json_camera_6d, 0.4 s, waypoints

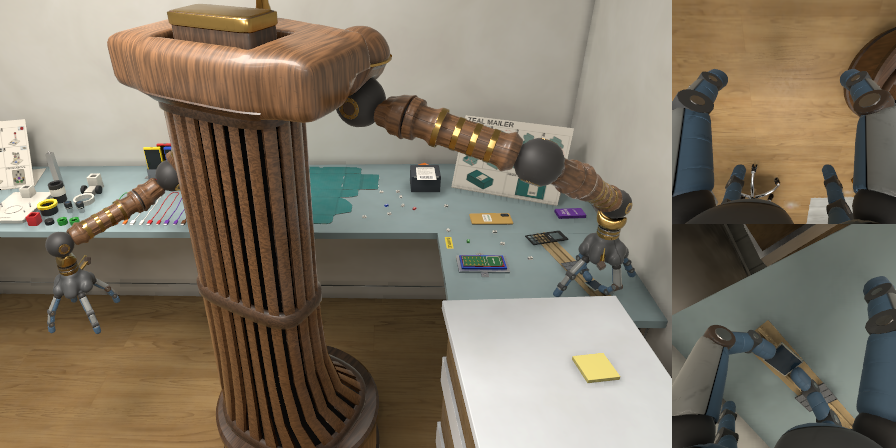R 781 185 1660, 4 85 52, -31 -48 82, 37, tips 0 -29 163, 133 0 167, 0 27 164, -134 0 167. L -859 305 1882, 4 85 52, 75 -37 55, 195, tips 0 110 179, 110 0 179, 0 -110 179, -110 0 179. Base. Camera 1866, -4 -85 -52
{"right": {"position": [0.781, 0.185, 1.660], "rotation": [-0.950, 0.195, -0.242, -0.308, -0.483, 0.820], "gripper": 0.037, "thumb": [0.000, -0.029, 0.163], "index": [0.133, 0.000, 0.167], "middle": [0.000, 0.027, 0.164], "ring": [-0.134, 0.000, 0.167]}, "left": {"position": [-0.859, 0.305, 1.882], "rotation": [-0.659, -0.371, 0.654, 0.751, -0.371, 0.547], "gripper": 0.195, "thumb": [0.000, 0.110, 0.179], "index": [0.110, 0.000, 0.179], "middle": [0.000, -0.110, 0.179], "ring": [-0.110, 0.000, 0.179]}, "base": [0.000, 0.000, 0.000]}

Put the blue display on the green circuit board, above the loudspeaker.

{"right": {"position": [0.681, 0.152, 1.715], "rotation": [-0.984, 0.124, -0.128, -0.174, -0.506, 0.845], "gripper": 0.022, "thumb": [0.000, -0.027, 0.162], "index": [0.138, 0.000, 0.164], "middle": [0.000, 0.023, 0.162], "ring": [-0.135, 0.000, 0.167]}, "left": {"position": [-0.859, 0.305, 1.882], "rotation": [-0.652, -0.372, 0.661, 0.757, -0.366, 0.541], "gripper": 0.195, "thumb": [0.000, 0.110, 0.179], "index": [0.110, 0.000, 0.179], "middle": [0.000, -0.110, 0.179], "ring": [-0.110, 0.000, 0.179]}, "base": [-0.001, 0.000, 0.000]}
